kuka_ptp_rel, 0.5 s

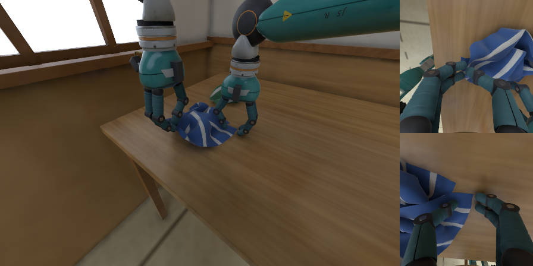R joints 75 34 -72 76 -103 81 -9, 507 -97 817, 0 0 -100, -42 -91 0, 31, tips 0 -24 145, 12 24 147, -12 24 147. L joints 88 39 -85 93 -91 76 36, 449 64 873, -1 -1 -100, 81 -58 -1, 0, tips 0 7 142, 12 -7 144, -12 -10 145. Torso joints 487. Base. Head 0 40. Camera 193 0 1055, 77 0 -64, 0 -100 0

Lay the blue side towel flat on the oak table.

R: GRIP(14.8)
R: SET_thumb({thumb_x 0.0, thumb_y 6.0, thumb_z 0.1})
R: SET_index({index_x 0.0, index_y -4.9, index_z 0.0})
R: SET_middle({middle_x 0.0, middle_y -5.2, middle_z 0.0})
